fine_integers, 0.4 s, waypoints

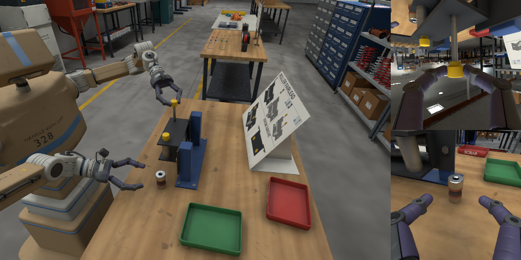R 536 -131 64, 92 29 -28, 30 -95 0, 72, tips 0 -44 146, 0 44 147. L 588 112 228, 63 -67 -41, 73 68 1, 19, tips 0 17 145, 0 -18 146. Base. Camera 816 -610 627, -16 80 -57, 98 21 3
53589,-13137,6407,-23411,-3610,-17624,7194,0,-4441,14564,0,4413,14676,58793,11185,22802,8115,18579,-5198,1866,0,1716,14518,0,-1810,14588,0,0,0

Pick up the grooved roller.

54252,-12884,5886,-23429,-3612,-17623,6214,0,-3941,14664,0,3913,14676,58801,11146,22159,8107,18573,-5207,402,0,-866,13203,0,1904,12461,-6,-9,0
